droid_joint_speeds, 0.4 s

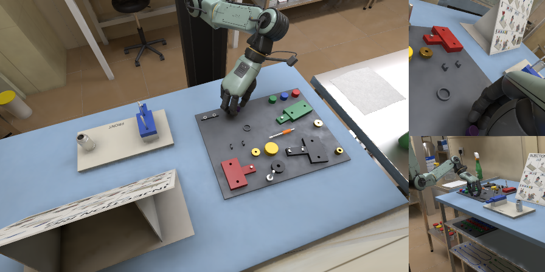R joints -49 3 102 -38 -100 78, 454 240 27, 0 0 -100, 79 -61 0, 27, tips 20 33 148, 31 79 150, 8 79 149, -13 48 80. Torso joints 751. Base. Camera 936 246 600, -51 -14 -85, -20 98 -4

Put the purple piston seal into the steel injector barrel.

[0.00, 0.00, -0.01, 0.00, 0.00, 0.01, 0.82, 0.000, 0.011, -0.001, 0.000, -0.010, 0.000, 0.000, -0.010, 0.000, 0.000, 0.000, 0.000, 0.000, 0.000, 0.000, 0.000]
